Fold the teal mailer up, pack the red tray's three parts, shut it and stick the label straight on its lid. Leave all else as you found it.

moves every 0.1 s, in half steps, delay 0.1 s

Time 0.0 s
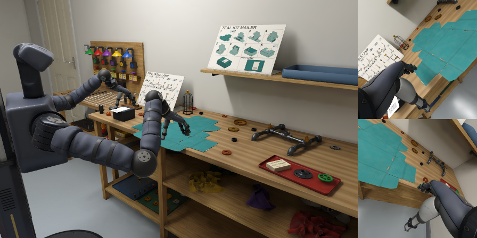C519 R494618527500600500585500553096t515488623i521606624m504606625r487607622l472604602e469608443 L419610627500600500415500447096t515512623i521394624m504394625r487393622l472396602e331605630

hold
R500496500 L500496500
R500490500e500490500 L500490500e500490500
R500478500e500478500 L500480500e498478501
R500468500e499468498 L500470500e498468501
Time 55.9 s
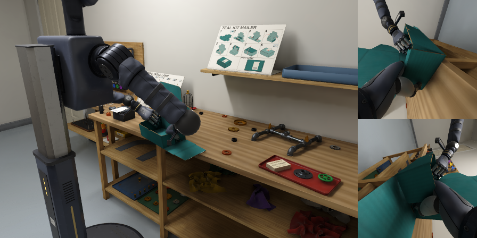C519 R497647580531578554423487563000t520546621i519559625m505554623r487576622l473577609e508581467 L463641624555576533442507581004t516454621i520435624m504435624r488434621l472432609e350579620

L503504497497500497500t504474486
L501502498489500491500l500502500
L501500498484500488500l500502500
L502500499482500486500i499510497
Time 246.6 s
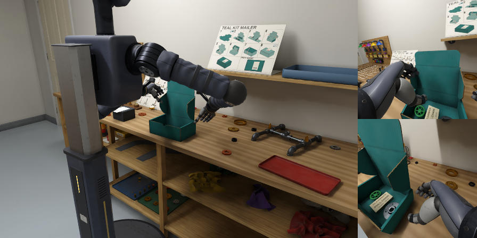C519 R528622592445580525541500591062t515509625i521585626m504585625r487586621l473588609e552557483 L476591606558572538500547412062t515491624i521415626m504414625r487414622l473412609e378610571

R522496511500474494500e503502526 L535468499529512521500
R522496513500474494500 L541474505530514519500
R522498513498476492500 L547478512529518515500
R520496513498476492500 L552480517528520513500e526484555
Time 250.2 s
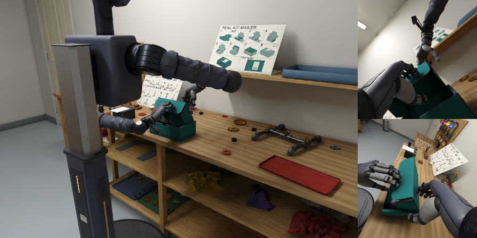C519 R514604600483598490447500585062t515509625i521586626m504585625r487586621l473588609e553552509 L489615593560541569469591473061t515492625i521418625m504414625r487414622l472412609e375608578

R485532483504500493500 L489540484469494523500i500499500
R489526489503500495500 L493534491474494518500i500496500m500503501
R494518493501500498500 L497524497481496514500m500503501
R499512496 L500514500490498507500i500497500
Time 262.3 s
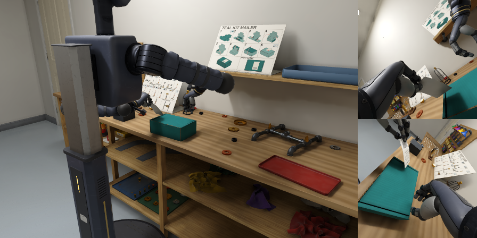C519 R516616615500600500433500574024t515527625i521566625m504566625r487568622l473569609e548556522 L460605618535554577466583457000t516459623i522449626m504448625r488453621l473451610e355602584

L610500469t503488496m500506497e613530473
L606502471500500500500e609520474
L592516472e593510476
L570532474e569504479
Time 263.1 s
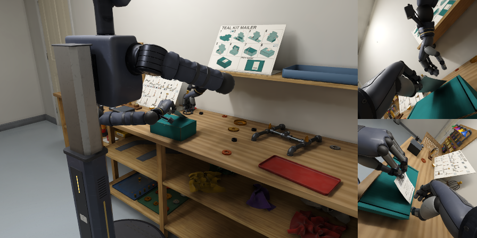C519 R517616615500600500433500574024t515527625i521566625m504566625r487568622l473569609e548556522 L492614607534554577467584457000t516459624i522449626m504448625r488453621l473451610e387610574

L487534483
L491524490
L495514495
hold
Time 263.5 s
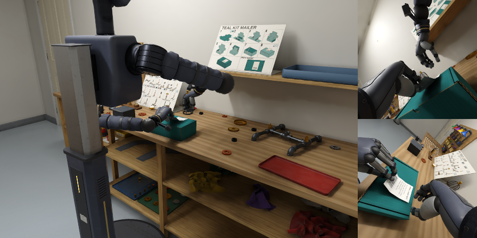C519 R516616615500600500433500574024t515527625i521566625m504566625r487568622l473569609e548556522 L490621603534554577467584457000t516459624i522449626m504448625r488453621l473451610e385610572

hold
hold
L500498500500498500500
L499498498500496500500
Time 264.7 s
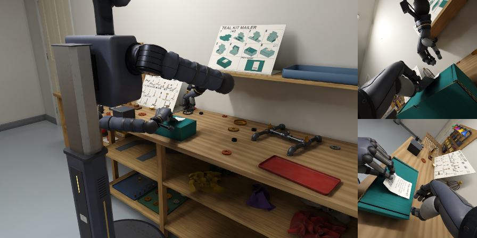C519 R516616615500600500433500574024t515527625i521566625m504566625r487568622l473569609e548556522 L488622603526554580471584453000t516459624i522449626m504448625r488453621l473451610e388610568

hold
hold
R492502502
R481506505
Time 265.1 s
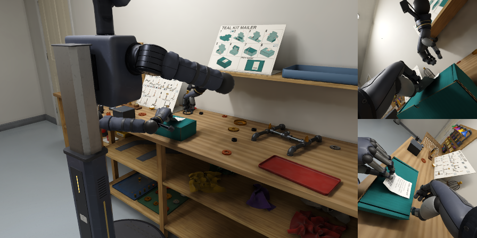C519 R516616615500600500433500575024t515527625i521566625m504566625r487568622l473569609e548556522 L488622603526554580471584453000t516459624i522449626m504448625r488453621l473451610e388610568

R467510509 Lt504487495i498507497m500506496
R460514511 L500502500500498500500
R456516512
R458518512 L501500502
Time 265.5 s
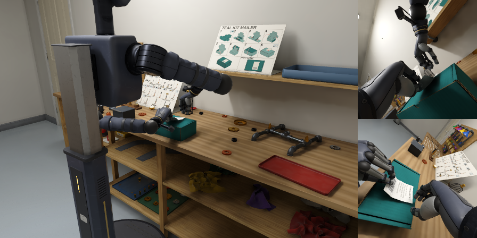C519 R509618617500600500433500574024t515527625i521566625m504566625r487568622l473569609e547558525 L488622603525554580472584453000t516459624i521448626m503449624r488453621l473451610e389610567

R463524510
R470530510
R480534510 L500500500t503488496i500509497m501504498
R490534507
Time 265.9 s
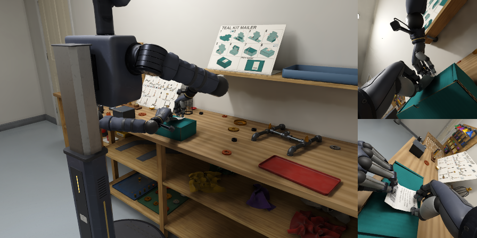C519 R502624619500600500433500574024t515527625i521566625m504566625r487568622l473569609e544561529 L488622603525554580472584453000t516459623i520447626m503449624r488454621l473451610e389610567

R497528503
R500520500m500501500
hold
Rm500502500 L501502502498498501500
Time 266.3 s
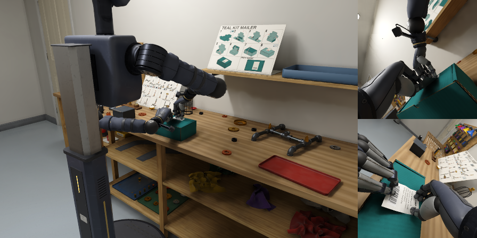C519 R501627620500600500433500575025t515526625i521566625m504566625r487568622l473569609e542563530 L488622603525554581472584453000t517459624i521448626m504449624r488453621l473451610e389610567

hold
R501518498t499501500
Rm500501501
hold
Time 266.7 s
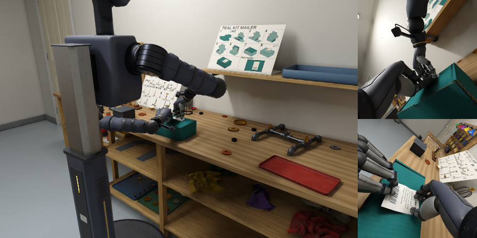C519 R501627620500600500433500575026t516526624i521567625m504567625r487568622l473569609e542563530 L488623603524554580472583452000t517459624i521448626m504449624r488453621l473451610e389610567

Lt501493498i499504499m500502499
Lt499500500i500501500m500501500
Rt498502499 Lt500502500i500499500m500499500r500498500l500498500
Lt500503500i500497500m500497500r500497500l500497500
Rm500502501 Lt500503500i500495500m500495500r500495500l500495500
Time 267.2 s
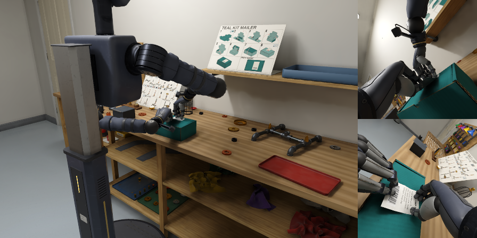C519 R501627620500600500433500575026t516526624i521567625m504566625r487568622l473569609e542563530 L488622603524554580472583452000t517461624i521448626m504448624r488453621l473450610e389610567

Rt499502500 Lt499507500i500487501m500492501r500492500l499490500
Rt500506499i500498499m500500501 Lt498508500i500488501m500493501r500488501l500489500
Rt500510498i500496499m500499500 Lt498508500i500492499l500492500
Rt500512498i500495499m500498500 Lt497506499i500498498r500493501l500495500
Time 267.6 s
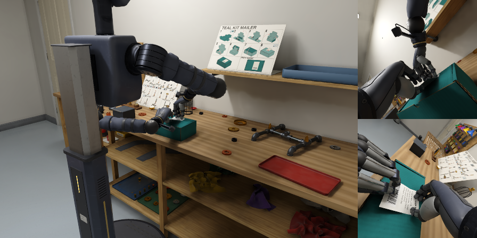C519 R501627620500600500433500575026t516525624i521566625m504566625r487568622l473569609e542563530 L488623603524554580472583452012t517467624i521440627m504441625r488444621l472441610e389610567

Li500500499m500499500
L498498499t496502499r500499500
Rt500505499i500501500 L495498495t496501500
Rt500501500i500502501 L490496488t496500500
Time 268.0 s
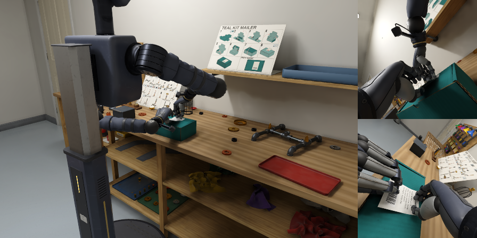C519 R501627620500600500433500574016t516532623i521561624m504565624r487568622l473569609e542563530 L488622603524554580472583452019t517472624i521438625m504439625r488438622l472436610e389610567

Rt500499501i500503501m500500501 L484496480
Rt499497501 L480496472t496499500
Ri500503501m500503501 L476496467t495499500
R506518498499500498500t496496501 L471494464t498498500
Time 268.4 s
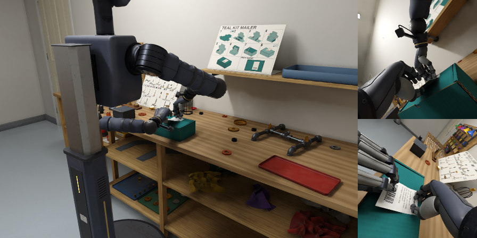C519 R501627620500600500433500574015t519533623i521563625m504563624r487568622l473569609e542563530 L485622600524554581472583452018t515472624i521438626m504439625r488438622l472436610e387611566

L469494469t502497500
Rt496495501 L457492481498502499500
Ri500503501 L439488498497506497500e433496519
L424482519495508495500e413488537
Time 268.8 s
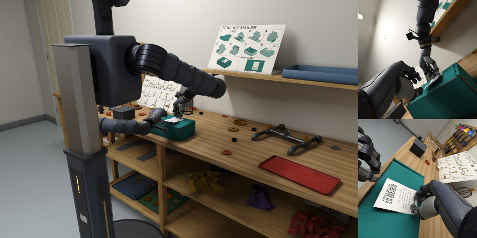C519 R501627620500600501433499574015t519533623i521563625m504565624r487568622l473569609e541563530 L478620593525555580472583452016t514469624i521438626m504439625r488438622l472436610e380611563

L412480535492508494500
Rt497495501 L406478543492510494500
L405478545492510494500
L418480540492508494500
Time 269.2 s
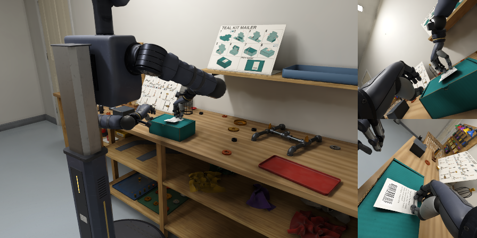C519 R501627620500600501433499574017t518532623i521563625m504565624r487568622l473569609e541563530 L460616598533557575472582450015t515469624i521438626m504439625r488438622l472436610e359606572

L440486529495506495500
R505518496 L464492520
hold
L499502504500500500500
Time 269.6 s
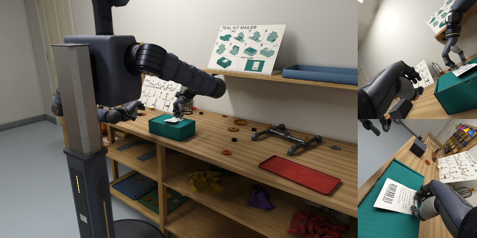C519 R501627620500600501433500574018t517530623i521563625m504565624r487568622l473569609e542563530 L446612604538559571473581448015t515469624i521438626m504439625r488438622l472436610e343598579

L502502501
hold
hold
hold
L504504505
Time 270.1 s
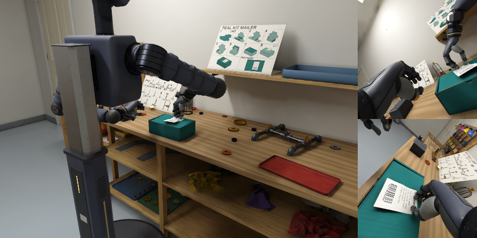C519 R501627620500600501433500574019t517530623i521563625m504565624r487568622l473569609e542563530 L446612604539559571473581448015t515469624i521438626m504439625r488438622l472436610e342597579

hold
hold
hold
hold
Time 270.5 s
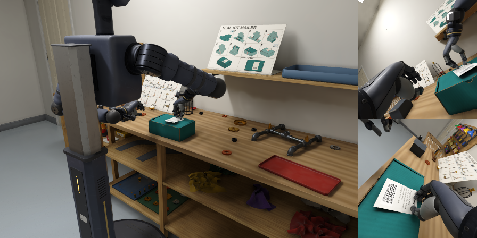C519 R501627620500600501433500574019t517530623i521563625m504565624r487568622l473569609e542563530 L446613605539559571473581448015t515469624i521438626m504439625r488438622l472436610e342597579

R505518496500504500500
R505518496500508500500
R503518497498510501500e503498497
R503518497498510499500
R503518497498512499500
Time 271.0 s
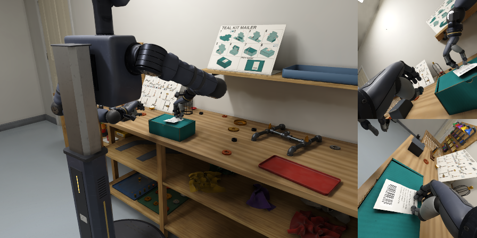C519 R501627620500600501437499577019t516530623i521563625m504566624r487568622l473569609e542563530 L446613605539559571473581448015t515469624i521438626m504439625r488438622l472436610e342597579

R505518496500512500500
R505518496500512500500
R505518496498508499500
R503518497498506499500
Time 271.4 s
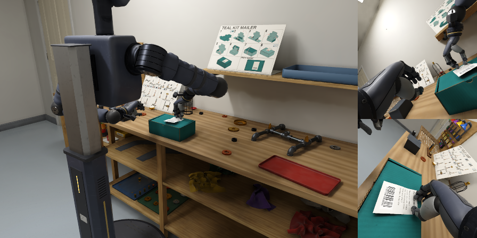C519 R501627620500600501443499582020t515530623i521564625m504566625r487568622l473569609e543562529 L446613605539559571473581448015t515469624i521438626m504439625r488438622l472436610e342597579

hold
hold
R505512496 L506502507494502500500t500504500i500496500m500495500r500495500l500495500e501496512
R505506496 L508502514485504500500t500513500i500487500m500486500r500490500l500490500
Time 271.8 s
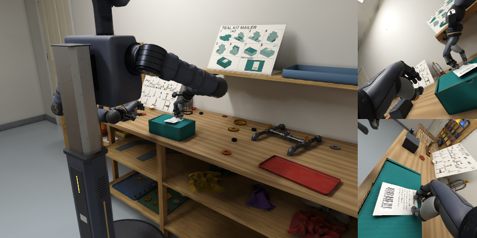C519 R501627620500600501445499584020t514530623i521563625m504566625r487568622l473569609e543562529 L446613605539559571473581448015t515469624i521438626m504439625r488438622l472436610e342597579

R503494497 L512502522475508499500t500521500i500479500m500479500r500484500l500481500
R503484497i500502500 L513504525468512496500t500519500i500481500m500481500r500487500l500484500
R501474498t500498501i500502500 L514504527466514497500r500487500l501490500
R500472494502500501500i500501500 L514502527466512497500r500491500l501495499
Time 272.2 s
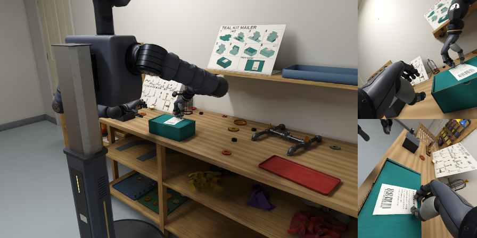C519 R501625620500600500445500584023t515528624i521566625m504566625r487568622l473569609e544561528 L448614608543569558470572437053t515487624i521419626m504419625r487423622l472418610e341595584

R498478486505498505500 L516504527466512497500l500497499
R496486478508494508500 L516504527466512497500
R495492468511492509500 L516504527466514497500
R494494464513492511500 L516506527466514497500
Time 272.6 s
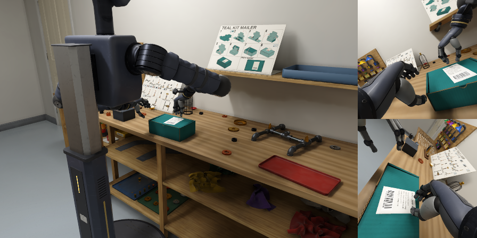C519 R501621617497600504444495583025t515526625i521567625m504566625r487568622l473569609e546560524 L452615613549580535465555424062t515492624i521415626m504414625r487414622l473413609e340590593

R494496462516492512500 L514506527466512497500
R494498462514492513500 L514506527466512497500e498462552
R494496462514492513500 L516506529466512497500
R494496462514492513500 L516508529466512497500
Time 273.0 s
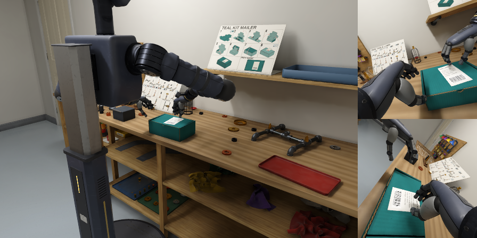C519 R499620610489598514440482578025t515526625i521567625m504566625r487568622l473569609e548562513 L455616618553584510459536416062t515492624i521415626m504414625r487414622l473413609e339583603

R494498462513492511500 L514508529464512498500
R494496462513492511500 L514508527464514498500
R492496465513492511500 L516508527466514497500
R493498467513492511500 L516510527468512496500
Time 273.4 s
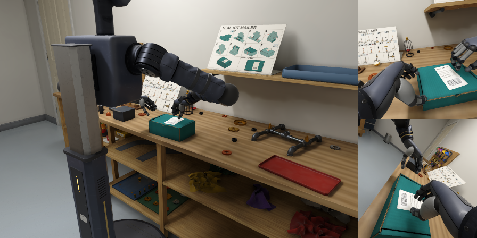C519 R497618602480595523438469572025t515526625i521567625m504566625r487568622l473569609e549565502 L459618623555582483451515414062t515492624i521415626m504414625r487414622l473413609e340575613

R495504474511494509500 L515514525470510498500
R497510482508496506500 L512520522477506498500
R498516492 L511528516487504497500
R497518497e496504501 L507536510
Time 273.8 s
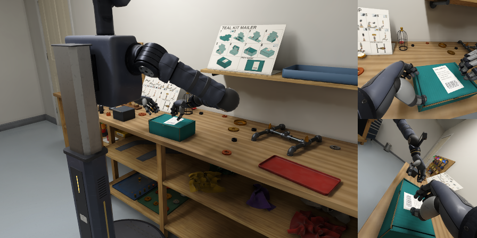C519 R496619597473591530437460566025t515526625i521567625m504566625r487568622l473569609e548568494 L462621628554575463445498416062t515492624i521415626m504414625r487414622l473413609e343569620

R498520501 L505536509498500501500
R498518501 L504534505
R498516501 L504526501
R500510500 L500520500
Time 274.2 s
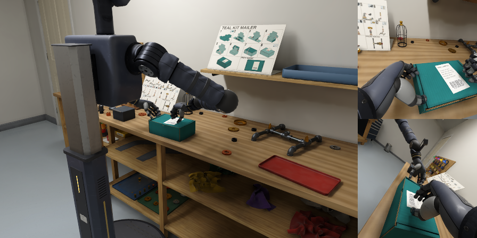C519 R496623597472591530437459566025t515526625i521567625m504566625r487568622l473569609e547569495 L464627630555573460444496417063t516493624i521415626m504414625r487414622l473413609e346571620

R501506502 L499518498
Lt496498500
Lt495498500
Lt494497500i498499500
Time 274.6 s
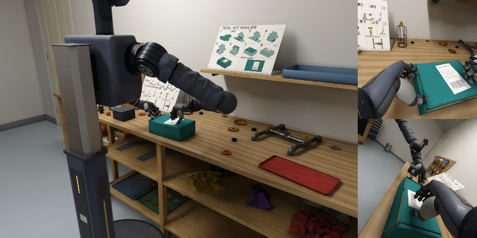C519 R495624597472591530437459566025t515526625i521567625m504566625r487568622l473569609e546570495 L464628630556573461445498417063t518493624i522415625m504414625r487414622l473413609e346572619

Lt493497500
Li497499500
R503500503 Lt492497500
hold
R503502503 Lt491496500i497499500m501501501
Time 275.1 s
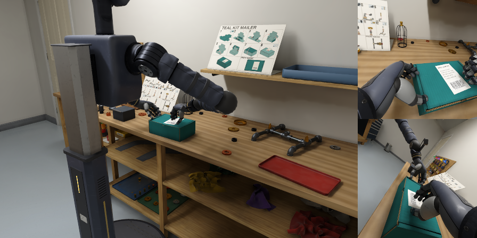C519 R495624597472591530437459566025t515526625i521567625m504566625r487568622l473569609e546570495 L464628630556573461445498417063t518493625i522415625m503414625r487414622l473413609e346572619

Lt491496499
Lm502501501
Lt495497499i499501500m501501500
L498512499t497492500i499504500m501503500
L498504499i499503500m501502500
L499490496t497495500
